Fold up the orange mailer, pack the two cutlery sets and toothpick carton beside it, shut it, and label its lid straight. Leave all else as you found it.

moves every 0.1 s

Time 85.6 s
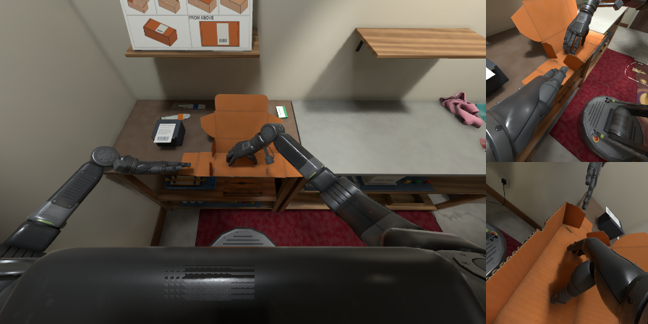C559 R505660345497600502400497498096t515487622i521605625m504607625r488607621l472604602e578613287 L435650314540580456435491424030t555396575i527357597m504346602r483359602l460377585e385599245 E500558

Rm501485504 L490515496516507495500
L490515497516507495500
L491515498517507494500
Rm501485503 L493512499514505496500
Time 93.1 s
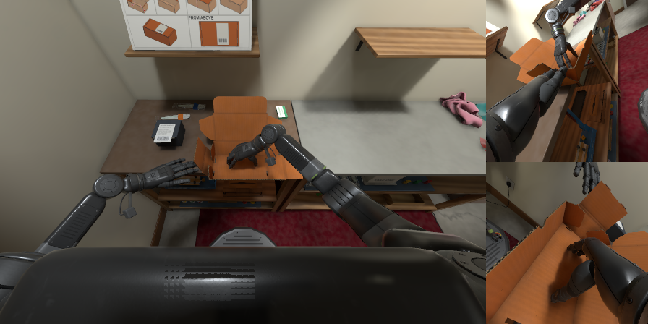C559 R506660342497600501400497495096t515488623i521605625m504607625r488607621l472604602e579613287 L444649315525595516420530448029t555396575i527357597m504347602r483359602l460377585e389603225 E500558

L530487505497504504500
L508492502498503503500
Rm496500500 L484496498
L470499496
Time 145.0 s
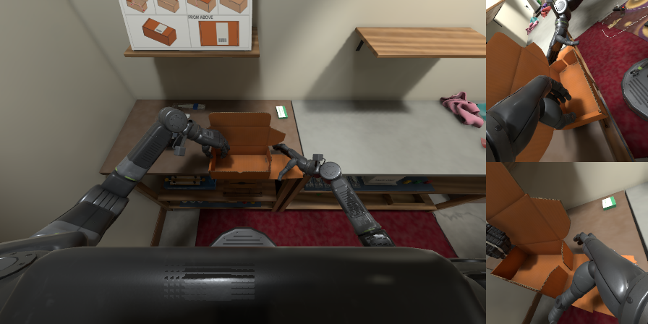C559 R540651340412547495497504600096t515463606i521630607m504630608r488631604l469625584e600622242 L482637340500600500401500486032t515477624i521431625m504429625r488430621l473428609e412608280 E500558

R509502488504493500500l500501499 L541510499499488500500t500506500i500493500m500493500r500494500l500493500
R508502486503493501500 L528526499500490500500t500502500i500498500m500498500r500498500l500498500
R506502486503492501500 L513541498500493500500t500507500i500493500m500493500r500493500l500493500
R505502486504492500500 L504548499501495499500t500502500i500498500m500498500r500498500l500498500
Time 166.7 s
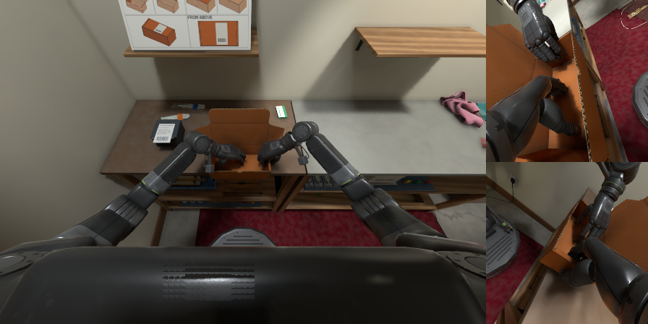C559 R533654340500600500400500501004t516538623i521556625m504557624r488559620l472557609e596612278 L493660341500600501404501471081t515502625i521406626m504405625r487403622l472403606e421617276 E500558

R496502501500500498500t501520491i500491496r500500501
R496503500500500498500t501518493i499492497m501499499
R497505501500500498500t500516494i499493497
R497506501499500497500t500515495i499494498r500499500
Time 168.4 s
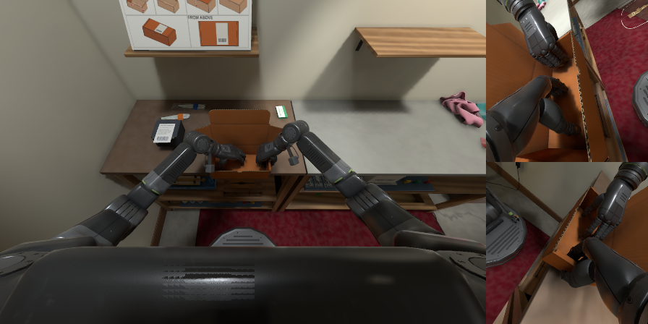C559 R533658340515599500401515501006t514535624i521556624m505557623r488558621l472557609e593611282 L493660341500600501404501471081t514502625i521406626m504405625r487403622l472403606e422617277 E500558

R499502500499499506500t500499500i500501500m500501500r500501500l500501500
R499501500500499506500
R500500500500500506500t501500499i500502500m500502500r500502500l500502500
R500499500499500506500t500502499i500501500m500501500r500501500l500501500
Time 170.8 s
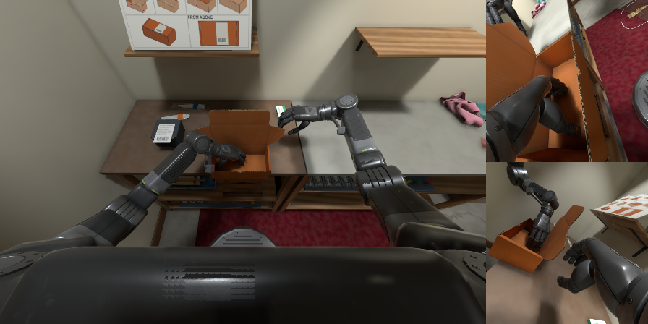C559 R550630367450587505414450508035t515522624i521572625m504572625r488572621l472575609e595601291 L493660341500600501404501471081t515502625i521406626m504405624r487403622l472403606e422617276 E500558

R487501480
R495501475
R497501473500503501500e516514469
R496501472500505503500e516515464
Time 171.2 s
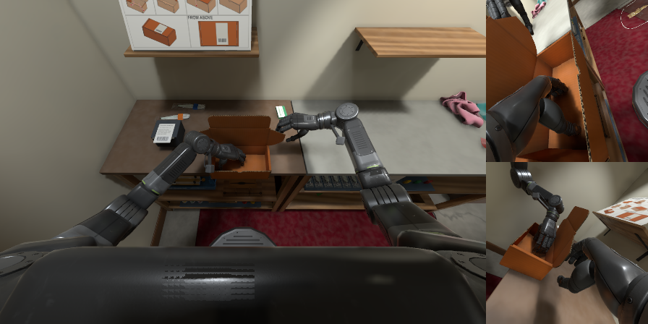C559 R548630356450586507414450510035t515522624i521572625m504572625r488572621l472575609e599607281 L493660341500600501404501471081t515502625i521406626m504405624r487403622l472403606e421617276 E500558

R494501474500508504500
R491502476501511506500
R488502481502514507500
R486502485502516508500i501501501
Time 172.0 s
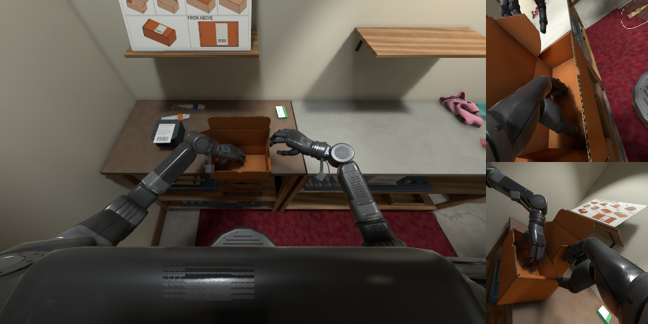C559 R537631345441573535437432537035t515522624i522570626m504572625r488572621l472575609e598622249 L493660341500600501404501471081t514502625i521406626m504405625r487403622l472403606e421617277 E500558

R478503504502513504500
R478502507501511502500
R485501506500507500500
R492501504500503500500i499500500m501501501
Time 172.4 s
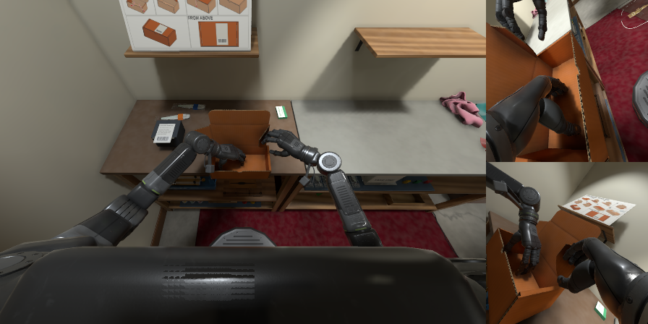C559 R532631347445571544444429544035t515522624i522573625m503570624r488572621l472575609e592625244 L493660341500600501404501471081t514502625i521406626m504405625r487403622l472403606e422617277 E500558

Ri499499500m501502501
hold
Rm501503501
hold
hold
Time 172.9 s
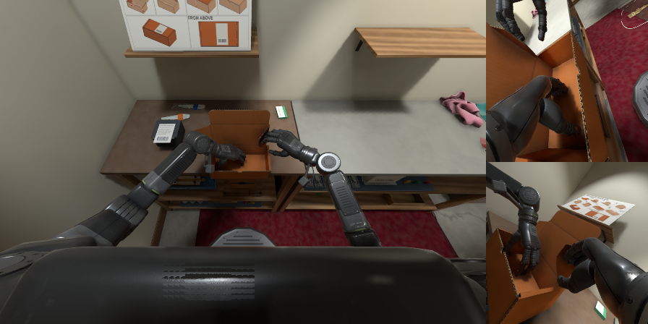C559 R531631347444570544445429544035t515522624i521572625m505571625r488572621l472575609e591626244 L493660341500600501404501471081t514502625i521406626m504405625r487403622l472403606e422617277 E500558

R500501501m500503501
R509499494500498499500
R519497486499496499500m500503501
R527494480498494497500
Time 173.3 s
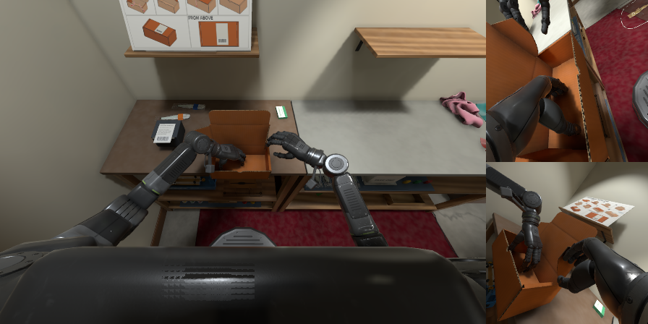C559 R537631342444571542443430542036t515522624i521572625m504574626r488572621l472575609e595624241 L493660341500600501404501471081t515502625i521406626m504405625r487403622l472403606e422617277 E500558

R532492478496493494500m500499499
R535488476494492490500
R535486476492493489500
R523490485494495492500
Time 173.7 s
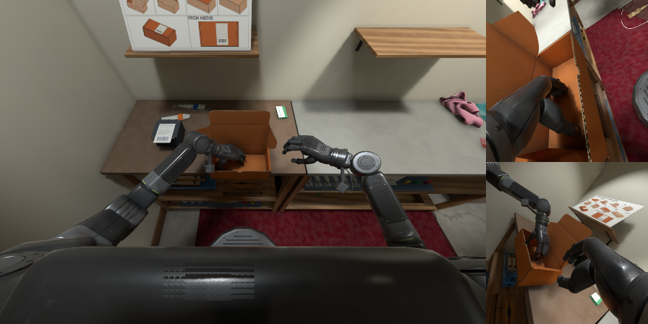C559 R551626332450581531431441542035t515522624i521572625m505572625r488572621l472575609e609616237 L493660341500600501404501471081t514502625i521406626m504405625r487403622l472403606e421617277 E500558

hold
R499500501
hold
hold
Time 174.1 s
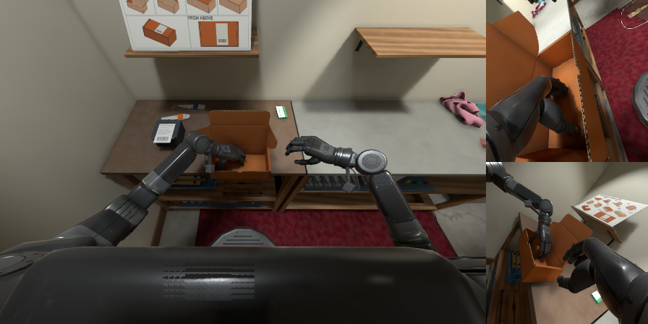C559 R552626331450582529429443541035t515522624i521572625m505572625r488572621l472575609e612614237 L493660341500600501404501471081t515502625i521406626m504405624r487403622l472403606e422617277 E500558

R492502503497500495500t500498500i500502500m499502500r500502500l500502500 L496497496t501491501i500506500m500505501r500503500l500503501
R484503504494500490500t500497500i500504500m499503500r500504500l500503500 L497477496t501479500i500514500m500508500r500507500l500506502
R480502504493500487500t500496500m500503500l500503500 L500458499t502467498i499520500m500512500
R480503503493500487500m500502500l500502500 L499450500t502470495i499517498m500510499r500507500l500505502
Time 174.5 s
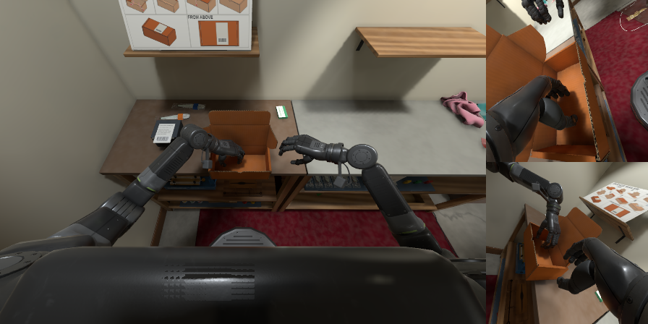C559 R547627331462590522422456545042t515518624i521575625m504575625r488576621l472578609e614612242 L493649339500600500404500472041t516475624i521423626m504414625r487410622l472409608e420615277 E500558

R480503503493500488500t500497500i500503500m500503500r500503500l500503500 L493455499500501498500t499511499i500495499m500502500
R480503502493499488500 L484462499501502496500t499516501i501495500m500504501r500509500l500507501
R480503502494499488500t500496500i500504500m500504500r500504500l500504500 L470475498502505491500t499516502i501494501m500502501r500506500l499504500
R480503503494500488500t500497500i500502500m500502500r500502500l500502500 L457484497502507488500t499500500i500503500r500501500l500500499
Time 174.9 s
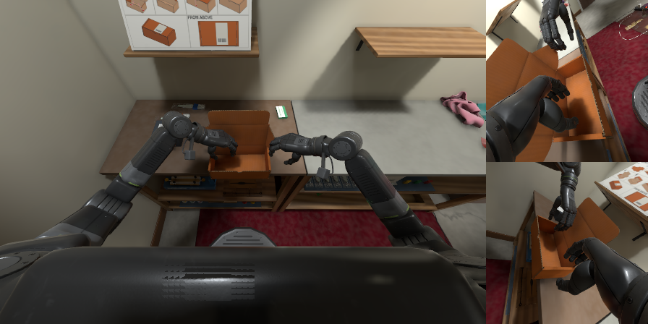C559 R539629332478597513416475548049t515515624i521579625m504579625r488580621l472582609e612611254 L484635339509600502403509476052t515486625i521419626m504419625r487419622l472415609e413611278 E500558

R480503503493500488500t500496500i500504500m500504500r500504500l500504500 L450490497502508486500t500497500i500504500m500505500r500504500l500504500
R480504503493500487500i500502500m500502500 L448491498502508485500t500492499m500502500r500507500l500508500
R480504503493500487500t500496500i500504500m500504500r500505500l501503500 L449492498503508485500t500499500m500502500r500502500l500502500
R478504503493499489500t500498500i500502500m500502500r500503500l501504499 L450492499503508486500t500497500i500505500m500505500r500504500l500504500
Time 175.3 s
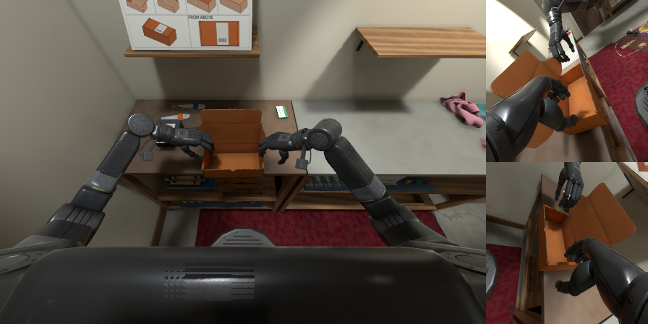C559 R532631333496600502413495550057t515511624i521583625m504583625r488585621l472585610e605612267 L465631338529595504405530488043t515481624i521424625m504422625r487422622l472420609e401608268 E500558

R469505507496499493500t500495500i500505500m500505500r500505500l501507499 L458495503502505488500t500498500r500505500l500505500
R457508511499498497500t500498500i500502500m500502500r500502500l501505499 L465497508501502489500t500497500m500505500r500505500l500505500
R451509513t500494500i500505500m500505500r500505500l502504499 L470499510501501489500t501487498i500506499m500503499l500503500
R452512513500498500500t500498500i500502500m500502500r499501501l503505498 L473499513501500490500t500499500i500501500m500501500l500501500
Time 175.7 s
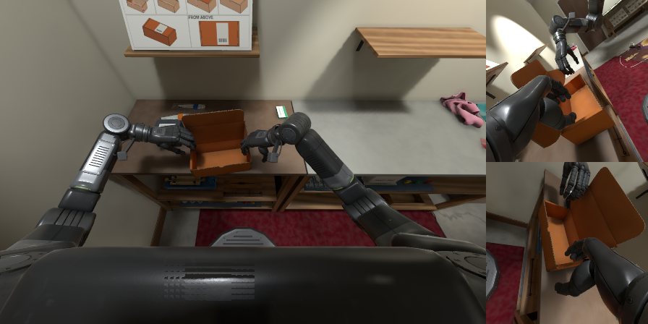C559 R515634338501600500412500548066t514506624i521587626m504587625r488591621l471588609e592614278 L451630342545589505411546492029t516473624i521430625m504428625r487428622l472425609e398606266 E500558

R461521510t500496500i500504500m500504500r499503501l503507497 L480499518500500493500
R472533506499498501500l503508497 L489499523500500496500
R484546503499499501500 L496499528i500499500
R492548502r500499500l499501500 L500499530
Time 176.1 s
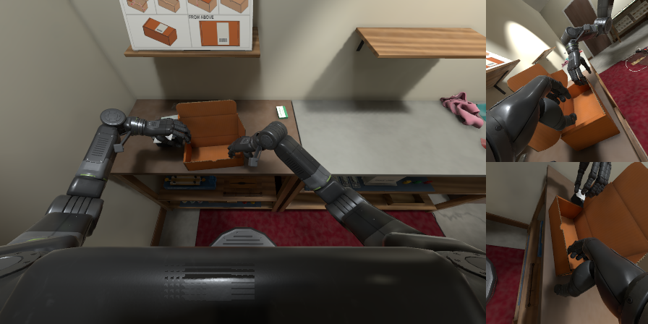C559 R504649340501600499411501546071t514504624i521590626m504590625r487593622l474595607e582616280 L446630352551586505414551492035t515478624i521429625m504428625r487428622l472425609e402605274 E500558

R497541500 L501499530
R499532498l499498501 L501499530500500501500
R500524499r500499500 L501499531
R501519498 L503499529
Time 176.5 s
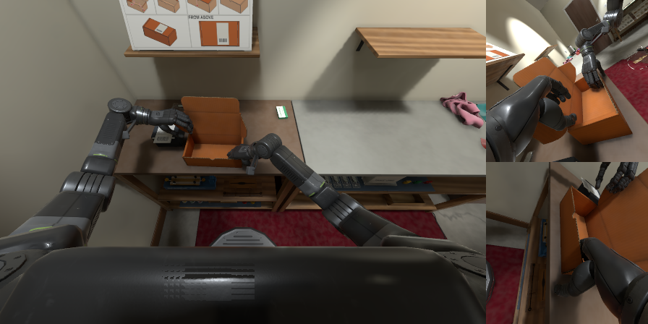C559 R502660341499600501411499546071t514503624i521590625m504589624r487591622l473593608e579619277 L446630365550586504414550492035t515478624i521428625m504428625r487428622l473426609e408599288 E500558

R503515498l500499500 L515500516
L527501503
Rm500503501 L529502493
Rm500504501 L523501488
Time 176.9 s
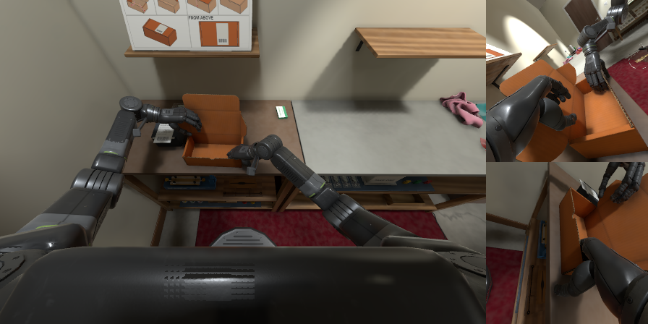C559 R502660342497600502411496546070t514503624i521589625m504588624r487591622l473592608e579619276 L455630366550587505414550492035t515478624i521428625m504428625r487428622l473426609e412600290 E500558

Rt501500500i499502500 L514500481
Rt501500501m500505502 L506500476
L503500473500497498500
Ri499502500m501505502 L503501473500494497500
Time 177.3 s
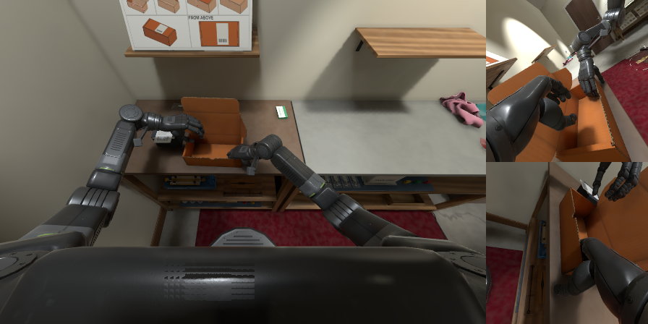C559 R502660342497600502411497546070t515504625i521589625m504588624r487591622l473592608e579619277 L459630355551586506415551490035t515478624i521428625m504428625r487428622l473426609e408607280 E500558

Ri499503500m501506502 L506502475500490496500
Rm501507502 L509502479501488494500
L511502483502485492500
Ri500502500m500507502 L512502487502484492500
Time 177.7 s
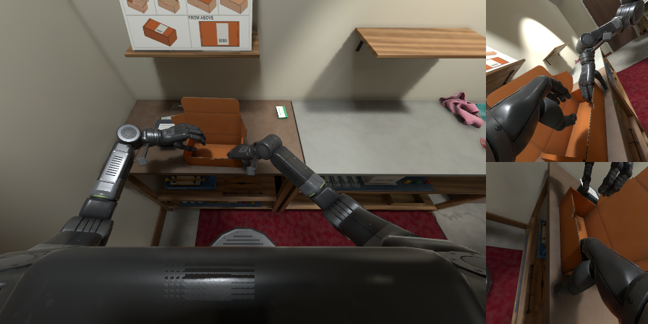C559 R502660342498600502411497546071t515504625i520591625m504588624r487591622l473592608e579619277 L462631347555581518423558475035t515478624i521428625m504428625r487428622l473426609e406614263 E500558

Rm500508502 L515503491503484491500e507516462
Rt501499499 L517503495504484490500
Ri501500500m500509502 L518503498504484491500
L518503500504485493500
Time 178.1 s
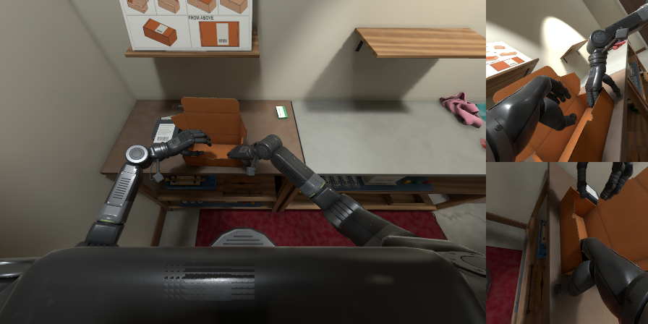C559 R502660342497600502412497546071t515504624i521592625m505589624r487591622l473592608e579619277 L469632346559573535438569463035t515478624i521428625m504428625r487428622l473426609e410621249 E500558

Rm499509503 L519502503502487496500
Rt501498500i501499500 L519501506501489499500
Rm499510503 L513500505
L505499503500498500500
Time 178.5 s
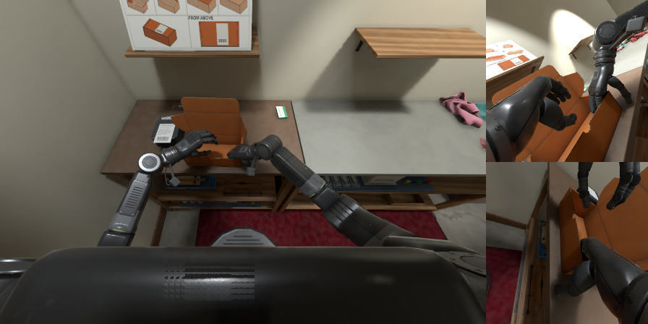C559 R502660342497600503412496546072t515503624i521591625m504589625r487591622l473592608e579620277 L475632347555571544444571456035t515478624i521428625m504428625r487428622l473426609e416624244 E500558

Ri500499501m499511503 L500500502
hold
Rt500499501m499512503
Rt500500501i500498500
Rt499501500m499513502
L498500500
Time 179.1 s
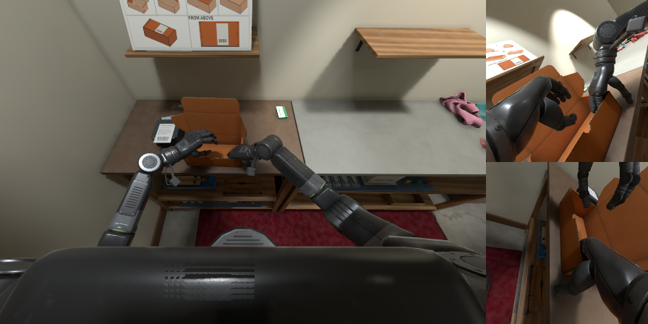C559 R502660342497600503412496547072t516503625i521590626m504589625r487591622l473592608e579620277 L475632347556571544444571456035t515478624i521428625m504428625r487428622l473426609e416624244 E500558

Rm499513502 L490499493500502500500
Rt499501500m499514502 L480497485500504500500
Ri500500499 L472494480498505503500
L467490477496506506500
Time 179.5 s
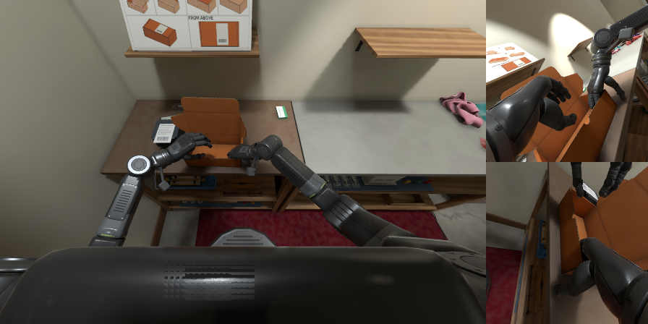C559 R502660342497600503412496547071t515503624i521590625m504589625r487591622l473592608e579620277 L467630341556572541441570458035t515478624i521428625m504428625r487428622l473426609e410622240 E500558

Rm499515501l499502499 L464488475493507509500
R503511498t500503500i500496500m499504502r500498500l500496501 L465487475492508511500
R502493498t500504500m500500501r500495500 L477491485494505508500
R502473498t500514500i500492501m500496500r500493500l500493502 L491496495
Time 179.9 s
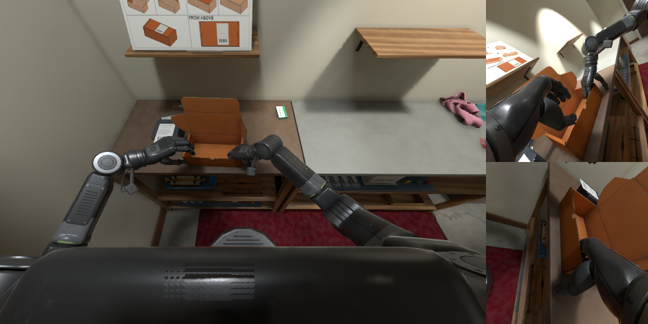C559 R503659341499600501412498547068t515505624i521587625m504590626r487589622l472590608e580619277 L454626331549582530429558459035t515478624i521428625m504428625r487428622l473426609e397612236 E500558

R501461498499504499500t501524498i500487500m500491498
R503463497500509500500t501527496i500485499m500489498r500494500l500495500
R502474494501514501500t500496500i500499500m500499500r500499500l500498500
R501480493501516502500t499489502i500502501m500497501r500495500l500496500
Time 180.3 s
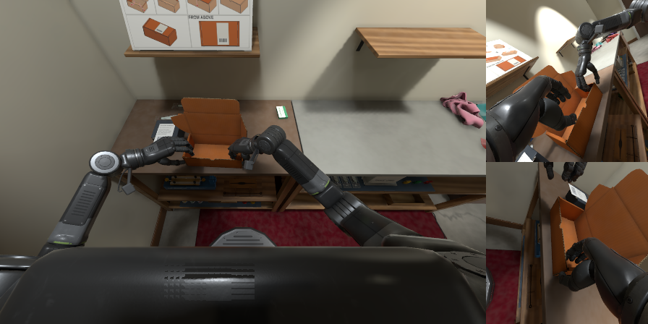C559 R503645339499600501417498556034t516528623i521574625m504580624r487582622l472583609e580619277 L454626331549582529429557458035t515478624i521428625m504428625r487428622l473426609e396612235 E500558

R501484492501517502500m500497501l500496500
R501485493502518502500t500500501i500497500m500498500r500498499l500498500
R501486493502519502500t500502500m500495500r500496499l500496500
R501486494502517502500t500507499i500496499m500498500
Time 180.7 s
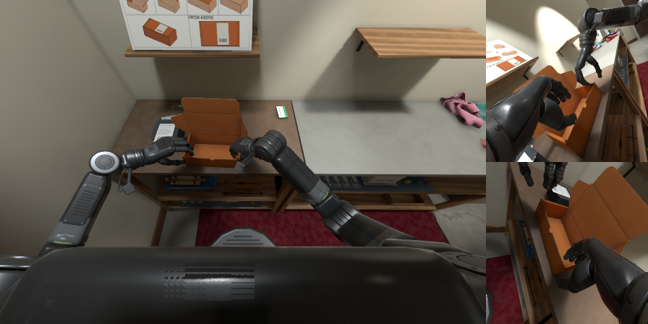C559 R503639336496600504435494575043t515518625i521575626m504578625r487578621l472579609e578622272 L454626331549582529429557458035t515478624i521428625m504428625r487428622l473426609e396612235 E500558

R501490496501511501500t500501500i500499500r500498500l500499500
Rt500499500i500501500m500498500r500499500l500499500
Rm500498500
hold
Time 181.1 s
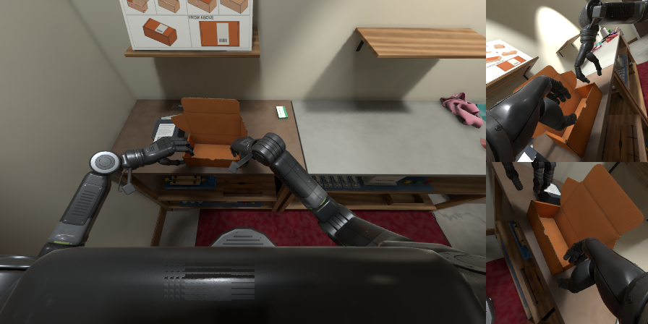C559 R503637335496600506442493581040t515519624i521574625m504574625r487575621l472577609e576623270 L454626331549582529429557458035t515478624i521428625m504428625r487428622l473426609e396612235 E500558

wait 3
R502499499
R503499499
hold
hold
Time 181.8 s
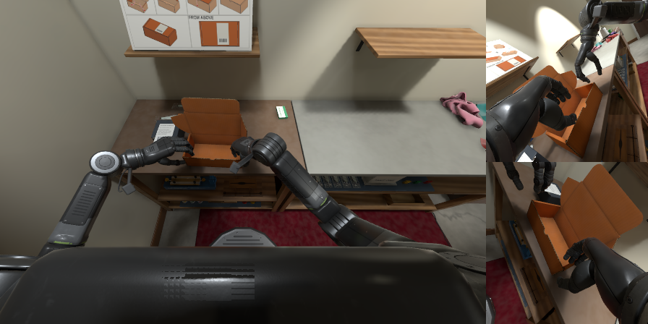C559 R504637335496600506442493581040t515519624i521575625m504574625r487575621l472577609e576623270 L454626331549582529429557458035t515478624i521428625m504428625r487428622l473426609e396612235 E500558

R501500500
hold
R495500501500503500500t500501500r500497500l500498500 L497499501500501501500
R482500505501510500500t501508499i500496500m500498500e485499509 L489499503499503503500
R470499508502516501500t500504500m500496500l500497500e475497515 L481498505498505505500
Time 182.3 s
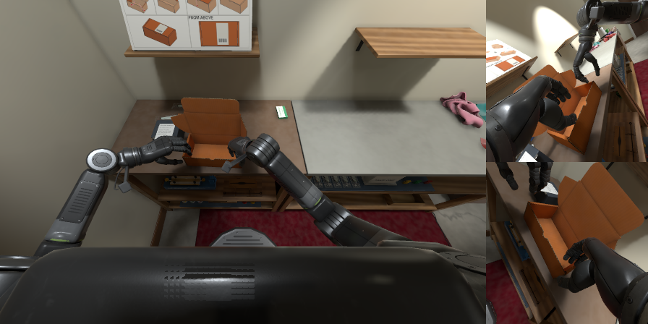C559 R499637337496600507450492586034t515523624i521572625m504573625r487573621l472575609e573623271 L451626331548583527427555460035t515478624i521428625m504428625r487428622l473426609e395611237 E500558

R465499511502519501500t500507499i500496500m500498500r500498500e464498512 L478499506497505505500
R464500510502519501500t499499500i500499500r500500501l500499500 L478499506497505506500
R462501508502519501500t500502500i500498500m500499500r500497500l500498500e456496507 L479499505497505506500
R463502506503518501500t501509498i500494499m500497499r500497500l500497500e463490513 L479497505498506506500
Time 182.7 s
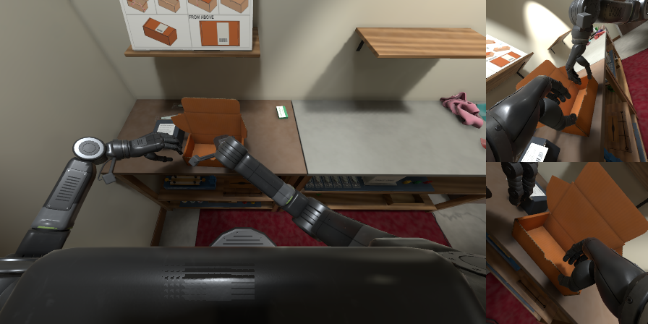C559 R484637340497599510475490596029t515526624i521569625m504571625r488570622l472572609e558622275 L442626333543588520420548464035t515478624i521428625m504428625r487428622l473426609e391606242 E500558

R466505504503517501500t500501500i500498500m500497500e471486518 L479498505498506506500
R473511503503513501500t500504500i500497500r500497500l500497500e479487517 L480498505497505506500
R486519502502507500500t499496502i500501501m500500501r500499500l500499500e493492512 L480499505497505506500
R496525500t500498500r500497500l500498500e504495508 L479498505497505506500
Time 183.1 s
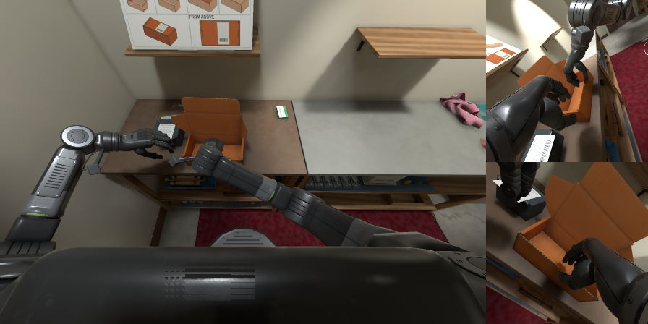C559 R474643342499599514490486599024t515528624i521567626m504569625r488568621l472570609e550617281 L433626335537592514414540469035t515478624i521428625m504428625r487428622l473426609e388601248 E500558

R501529499t500506498i500496499m500497499r500498500e509496507 L479498505497506506500
R501524500t500501500i500498500m500496500e508497506 L482498504498505505500
R501514500t500505499i500496499m500499499e504499504 L490499502
Rt501510497i500494498m500498499
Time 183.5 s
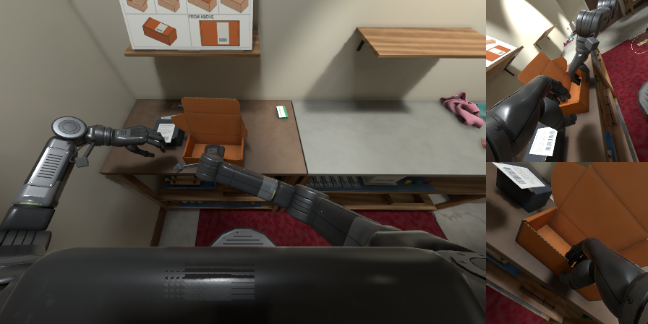C559 R474651341499599514490486599017t515533623i521563625m504566625r488566621l472568609e552616284 L426625336533594510410534473035t515478624i521428625m504428625r487428622l473426609e386598252 E500558

Rt500497501i500501500m500499500
Rt499496502i500501501m500497501r500497500l500497500
Rt500499501i500501501m500501501
Rt501513496i500492498m500498499r500498500 L501499500
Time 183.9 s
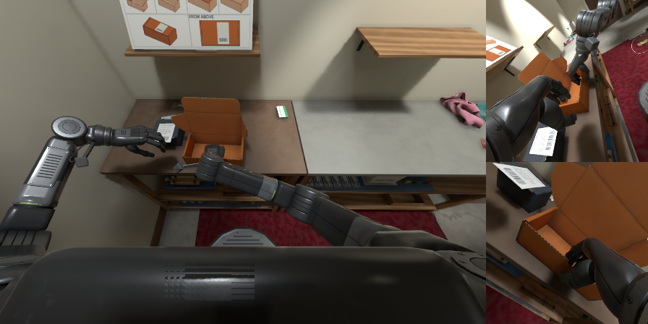C559 R474651341499599514490486598015t515533624i521562625m504565625r488563621l472566609e552616284 L426625336533594510410534473035t515478624i521428625m504428625r487428622l473426609e386598253 E500558

Rt500499500i501500500m500498500
Rt499499502i500499501m500496501r500496500l500495500
Rt499493502i500499501m500496500r500495500l500494500
Rt500496501i500496500m500495500r500495500l500494500
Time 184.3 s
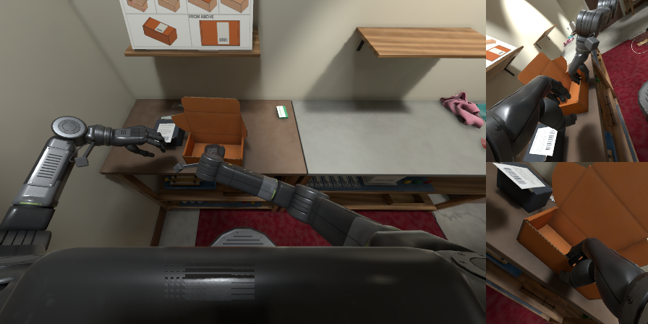C559 R474651341499599514490486599011t515533624i521559625m504560625r488559621l472561609e552616284 L426625336533594510410534473035t515478624i521428625m504428625r487428622l473426609e386598253 E500558

Rt500497500i500495500m500495500r500495500l500494500
Ri500496500m500495500r500495500l500494500
Ri499500500m500495500r500495500l500495500
Ri500501500m500495500r500496500
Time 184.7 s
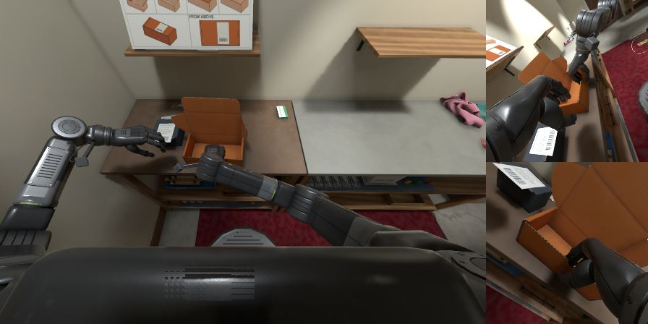C559 R474651341499599514490486599009t515531624i521556625m504554626r487553622l472554610e552616284 L426625336533594510410534473035t515478624i521428625m504428625r487428622l473426609e386598253 E500558

Rt501508498i500496499m500499499
Rt502520493i500488496m500497497
Rt504531487i499483493m501494496
Rt504530485i498482491m501493496r500497500l500498500
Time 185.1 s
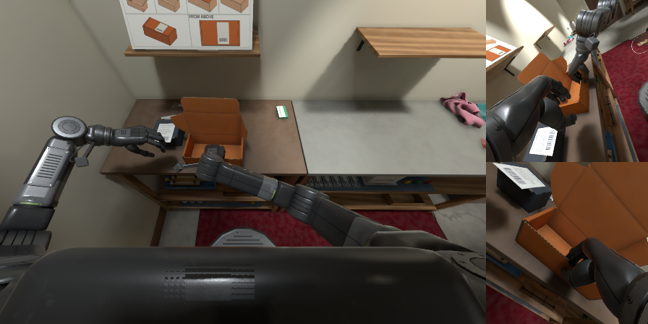C559 R474651341499599514490486599000t516540622i522553625m505552624r488551622l472553609e552616284 L426625336533594510410534473035t515478624i521428625m504428625r487428622l473426609e386598253 E500558

Rt503528486i498481491
Ri497480491m500491496r501494498l501497500
Rr501494497
Ri499480490
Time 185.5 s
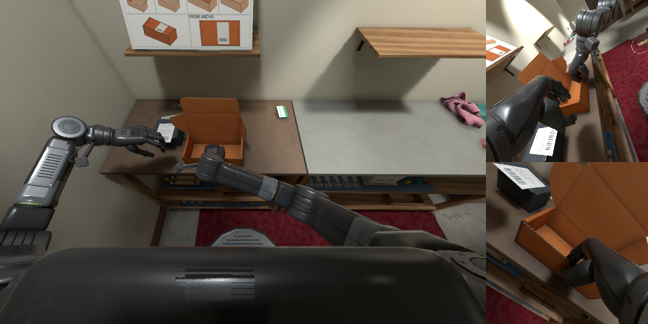C559 R474651341499599514489486598000t516540622i520552625m504551624r487549622l473550610e552616284 L426625336533594510410534473035t515478624i521428625m504428625r487428622l473426609e386598253 E500558

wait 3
L501499499
R501499499500499500500 L501499498 B500501498
R500499498 L500499495500499500500 B501503494
R499499496500498500500 L499499493500498500500 B501506490
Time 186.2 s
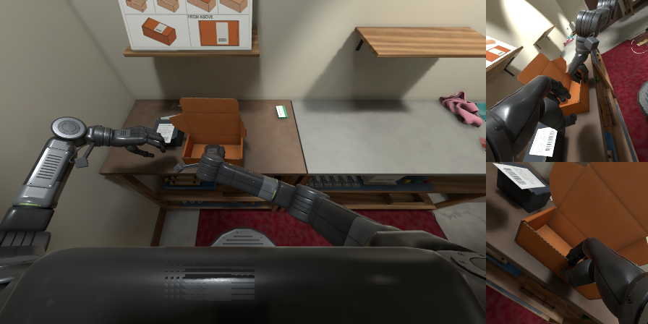C559 R474651341499599514489486598000t516540622i522552625m504551624r487549621l473550610e552616284 L426625336533594510410534472035t515478624i521428625m504428625r487428622l473426609e385598252 E500558

R498499495500497500500 L498500491500497500500 B502507488
R497500494500497500500 L498499489500497500500 B502508486
R498500493500497500500 L499499487500496500500 B502510483
R498499492500496500500 L500499486500496500500 B503511481
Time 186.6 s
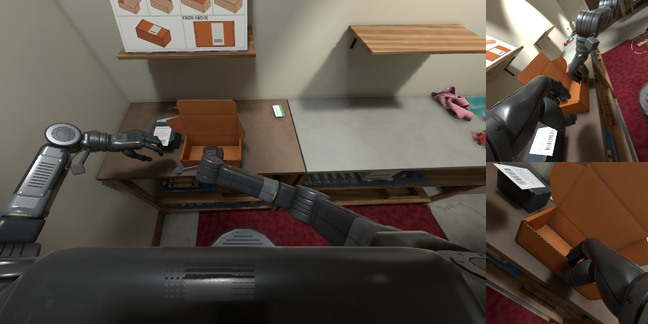C559 R473651339498599514485486598000t516540622i522552625m504551624r487549621l473550610e553617283 L425625331532594512412534468035t515478624i521428625m504428625r487428622l473426609e384597245 E500558

R498499491500495500500 L499499484500496500500 B503512479
R498500492499495500500 L499499484500496500500 B503513478
R498500492499496500500 L499499483500495500500 B503513478
R497499491500496500500 L500499483500495500500 B503512478
